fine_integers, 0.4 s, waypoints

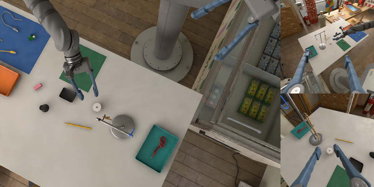R 550 -262 170, 64 35 -69, 48 -88 0, 47. L 336 107 533, 51 -54 -67, -79 -60 -13, 124. Camera 614 0 1108, -13 -5 -99, -26 97 -2
55017,-26241,16974,-26346,-6730,-11333,4749,33647,10731,53267,23463,-12559,11266,12400

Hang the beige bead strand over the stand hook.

54438,-26703,17162,-26344,-6747,-11333,5049,33665,10742,53262,23475,-12560,11265,12400
